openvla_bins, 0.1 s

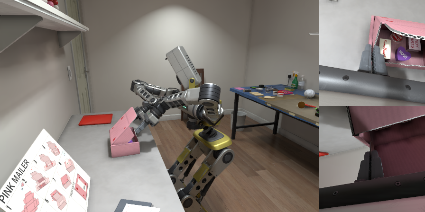R -199 105 1322, -81 58 -5, 23 25 -94, 2. L -114 131 1126, -71 70 3, -19 -23 95, 5. Base. Camera 1390, -2 -96 -29

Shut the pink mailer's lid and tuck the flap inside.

128 128 128 128 128 128 0 129 117 121 149 127 117 0 128 128 128
